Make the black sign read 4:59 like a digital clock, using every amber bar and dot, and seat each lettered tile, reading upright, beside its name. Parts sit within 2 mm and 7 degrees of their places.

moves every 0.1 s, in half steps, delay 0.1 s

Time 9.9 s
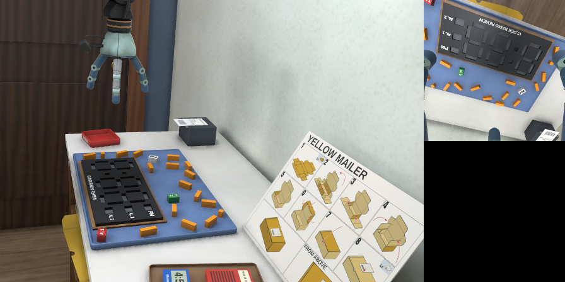C520 R444571533501600501484499599142t500418647i571541647m429541647e368505489

hold
B501502500
B503508500
B506515500
B509521500
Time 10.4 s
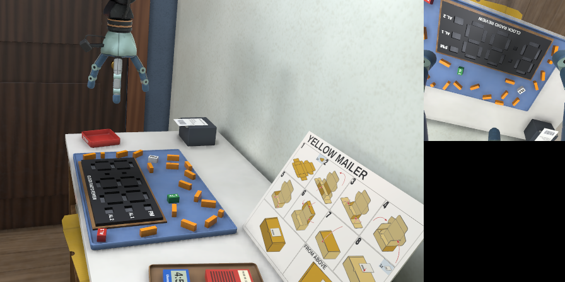C520 R444571536501600501484499599142t500418647i571541647m429541647e369505493

B511527500
B512531500
B513533500
B513532500
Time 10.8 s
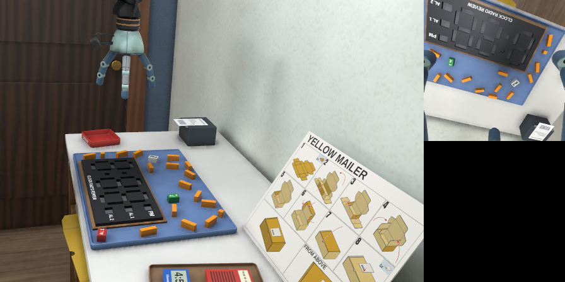C520 R448571550501600501484499599142t500418647i571541647m429541647e372505506

B512530500
B511526500
B509521500
B506514500
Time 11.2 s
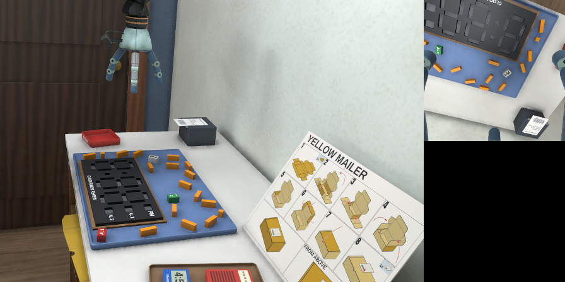C520 R450571561501600501484500599142t500418647i571541647m429541647e375505516

B503507500
hold
hold
hold
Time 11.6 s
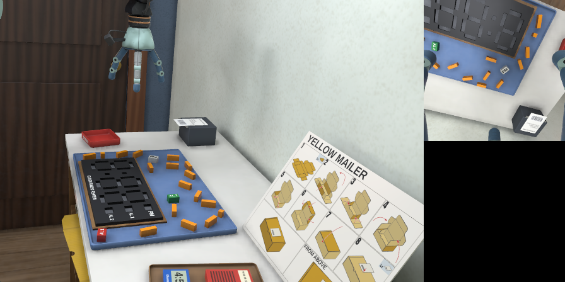C520 R451571564501600501484500599142t500418647i571541647m429541647e376505521

hold
Rt500501500i499500500m501500500
R501502497500502500500t500512500i490494500m510494500
R504506494500506500500
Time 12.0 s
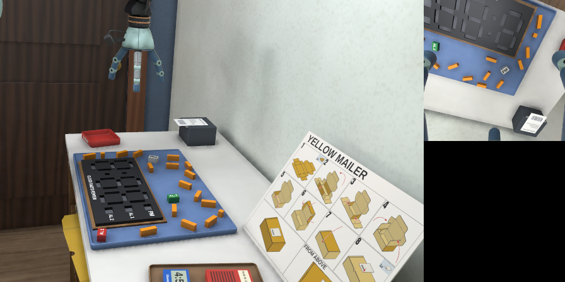C520 R451571564501600501485499599142t500419647i570540647m430540647e376505520

R507510489500510500500t500510499i491495499m509495499
R510514484500512500500t500507499i491495499m509495499
R514520479500516500500t500506500i490494500m510494500
R515524476500520500500t500505500i490494500m510494500
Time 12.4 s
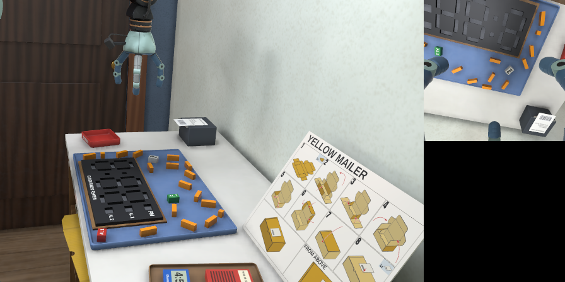C520 R453574561501600501493499600114t500434646i556532646m444532646e376505520

R517526475500522500500t500506500i489494500m511494500
R518526473500522500500t500507500i490494500m510494500
R518526471499522498500t500508500i490494500m510494500
R518528473497524499500t500509500i490494500m510494500
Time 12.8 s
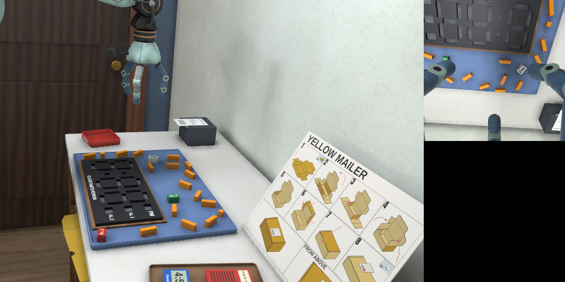C520 R457580555501600501512499599086t500443646i542524647m458524647e379506519

R518528473498524501500t500509500i490494500m510494500
R518526473500522500500t500509500i490494500m510494500
R518526471500522500500t500512500i489494500m511494500
R518526471500524500500t500512500i489494500m511494500
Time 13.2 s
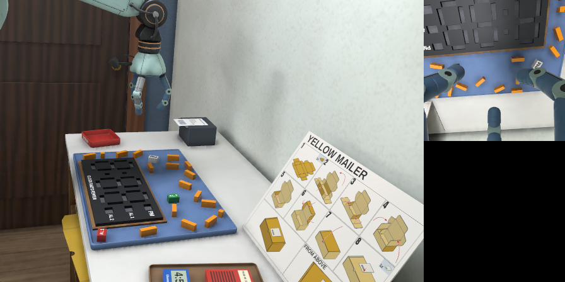C520 R461586548500600500529500596059t500455647i530517647m470517647e382507519

R518528473500524500500t500512500i490495500m510495500
R518528473500524500500t500512500i495497500m505497500
R518528473499522498500t500512500i497498500m503498500
R518526473499522498500t500502499i496497498m504497498
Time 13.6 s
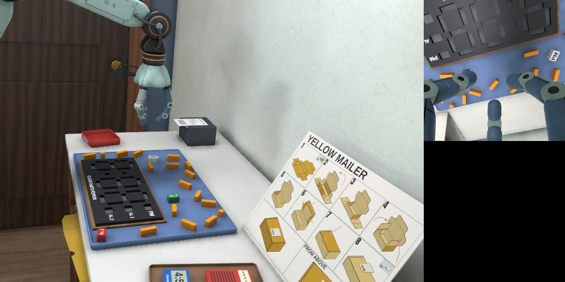C520 R465592543500600501544499590037t500469647i521512647m479512647e384509518

R518526473498524501500t500509496i485491493m516491493
R518528473498524501500t500504499i496498498m504498498
R518528473500522500500t500512497i489494495m511494495
R518528473500522500500t500499503i508505504m492505504
